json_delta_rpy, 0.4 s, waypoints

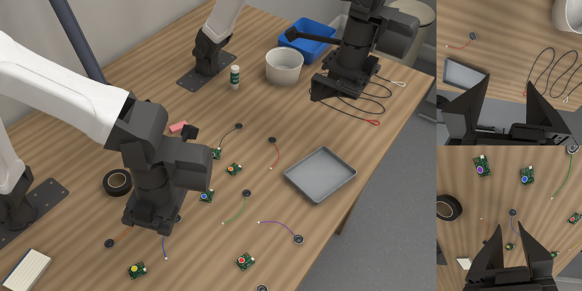R 307 -117 63, -1 0 -100, 93 37 -1, 34. L 397 296 113, 0 -1 -100, -3 100 -1, 75. Camera 634 -379 692, -41 52 -75, 79 62 0

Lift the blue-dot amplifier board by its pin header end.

{"right": {"position": {"x": -12.4, "y": -19.0, "z": 3.4}, "rotation": {"roll": 0.4, "pitch": -0.3, "yaw": 24.5}}}
